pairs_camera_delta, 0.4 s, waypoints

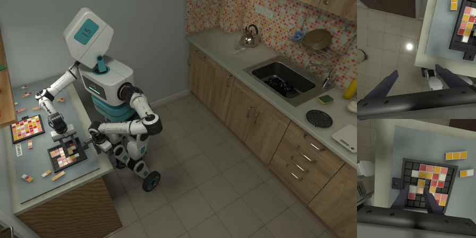R -674 179 1485, -1 70 72, -84 38 -38, 48. L -418 228 1379, -1 70 72, -78 -45 43, 128. Base. Camera 1256, 1 -70 -72

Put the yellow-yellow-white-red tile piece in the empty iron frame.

R: position x=+0 y=+3 z=+3 rotation rx=+0.0 ry=+0.0 rz=+0.1 grip=-9 | L: position x=+0 y=+0 z=+0 | base forward=+0 left=+0 turn_left=+0.0
